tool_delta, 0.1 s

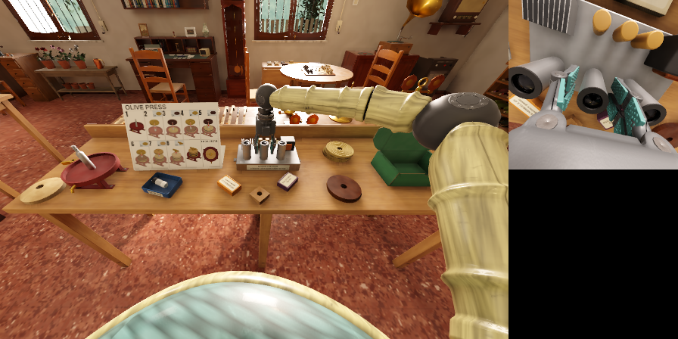R 46 461 636, -1 100 0, 100 1 0, 58. Camera 562, 0 68 73, 100 0 0

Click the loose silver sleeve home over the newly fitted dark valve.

R499500498
